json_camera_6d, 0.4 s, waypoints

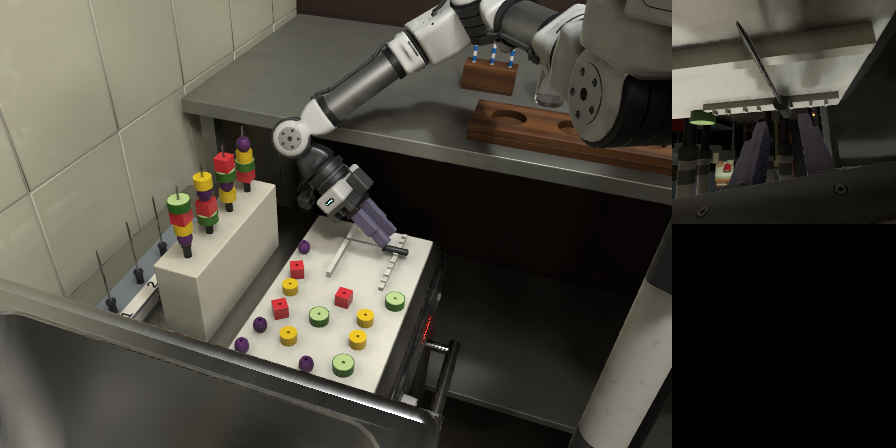R 83 16 1009, 69 72 10, 35 -44 83, 28. Base. Camera 664, 1 -81 -59
{"arm": {"position": [0.083, 0.016, 1.009], "rotation": [-0.636, 0.538, 0.554, 0.346, -0.443, 0.827], "gripper": 0.028}, "base": [0.000, 0.000, 0.000]}

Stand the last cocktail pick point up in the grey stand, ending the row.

{"arm": {"position": [0.081, 0.036, 1.023], "rotation": [-0.644, 0.535, 0.547, 0.336, -0.444, 0.831], "gripper": 0.028}, "base": [0.000, 0.000, 0.000]}
